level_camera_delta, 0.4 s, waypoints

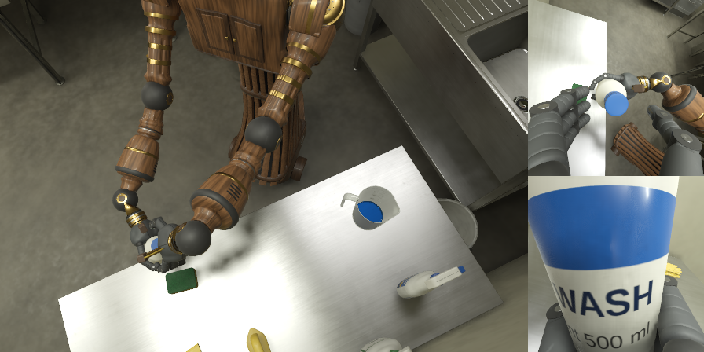R -362 1172 157, 52 22 -82, -78 -27 -57, 16, tips 0 -21 142, 23 12 144, 0 12 144, -23 12 144. L -321 1000 185, -57 82 9, -32 -32 89, 84, tips 0 56 146, 23 -46 147, 0 -45 147, -23 -46 147. Camera 2191, -4 94 35, 100 5 0

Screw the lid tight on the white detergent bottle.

R500500500500500500484t500518494i500495499m500493498r500493498 L497500499529448487476t500485499i500511500m500510500r500511500
